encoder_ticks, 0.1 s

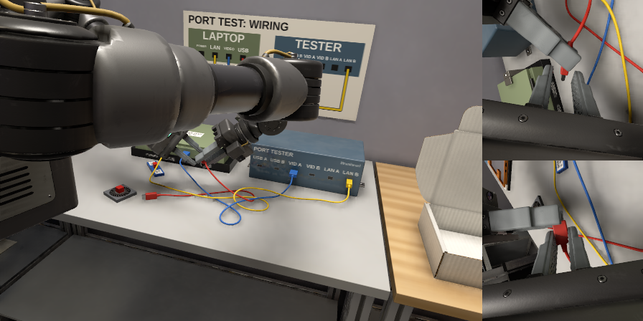R joints 82 10 -98 53 -67 49 79, 550 -17 92, -43 65 -63, 67 -23 -70, 16. L joints 96 11 -119 114 -44 -48 70, 554 13 95, 63 -32 -70, -67 22 -71, 26. Torso joints 765. Base. Camera -66 -561 476, 75 52 -42, 59 -81 6
2986,2164,938,2654,1287,2610,2951,16,3141,2179,697,3344,1547,1504,2843,26,765,0,0,2048

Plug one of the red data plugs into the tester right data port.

2986,2166,939,2657,1287,2609,2951,0,3146,2183,699,3357,1538,1501,2853,26,765,0,0,2048
